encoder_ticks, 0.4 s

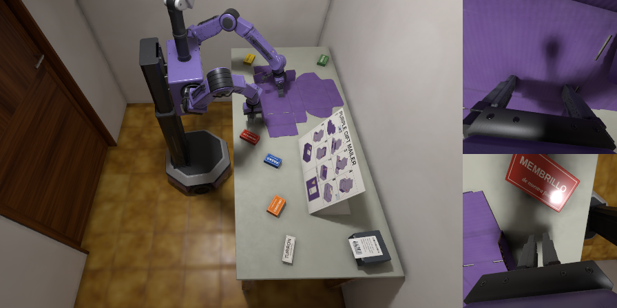R joints 159 27 15 136 -39 -47 -27, 361 -215 39, 1 0 -100, -100 4 -1, 15. L joints 127 -13 24 75 -8 -52 50, 582 14 17, 18 -1 -98, 4 100 0, 94. Torso joints 618. Base. Camera 113 -1143 1193, 7 53 -85, 99 -16 -1
3862,2360,2216,3592,1610,1508,1740,15,3498,1895,2321,2904,1957,1461,2619,94,618,0,0,2048

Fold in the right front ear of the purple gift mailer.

3844,2318,2190,3552,1501,1615,1759,25,3473,1889,2313,2893,1952,1473,2615,94,617,0,0,2048
